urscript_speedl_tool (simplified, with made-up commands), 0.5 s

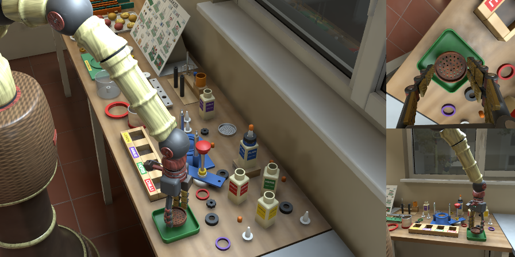R -40 1091 915, 0 100 1, 37 -1 93, 68. Base. Camera 2001, 1 64 77, 100 -1 0

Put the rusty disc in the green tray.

speedl(in_tool([-0.002, -0.002, 0.053, 0.01, -0.01, -0.02]), a=5)
rq_move(95)
set_base([0.000, 0.000, 0.000])
